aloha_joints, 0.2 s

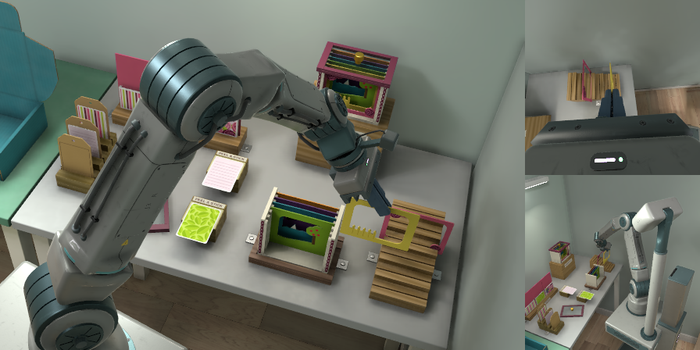R joints 39 24 21 110 116 -43 105, 526 -301 243, 15 -59 -79, -98 -21 -3, 2. Torso joints 543. Camera -337 -466 1158, 64 30 -71, 48 -87 7
[0.672, 0.417, 0.364, 1.922, 2.019, -0.748, 1.840, 0.01, 0.543]

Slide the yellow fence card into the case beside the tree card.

[0.621, 0.376, 0.419, 1.971, 2.067, -0.815, 1.888, 0.00, 0.544]
